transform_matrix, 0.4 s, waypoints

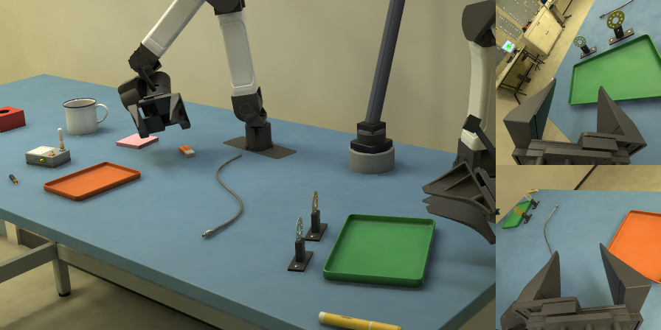R 322 -350 120, 55 70 -45, 72 -67 -17, 72. L 287 364 111, 74 -57 -36, -60 -33 -72, 75. Camera 1336 1107 634, -62 -71 -34, -74 67 -6
right matrix: 0.421 0.719 0.552 0.322 0.233 -0.674 0.701 -0.350 0.877 -0.167 -0.452 0.120; gripper: 0.072
left matrix: -0.298 -0.605 0.739 0.287 -0.750 -0.330 -0.573 0.364 0.590 -0.725 -0.356 0.111; gripper: 0.075

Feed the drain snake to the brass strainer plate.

right matrix: 0.245 0.916 0.319 0.331 0.547 -0.402 0.735 -0.303 0.801 -0.006 -0.599 0.124; gripper: 0.068
left matrix: -0.541 -0.535 0.649 0.289 -0.787 0.051 -0.614 0.336 0.296 -0.843 -0.449 0.112
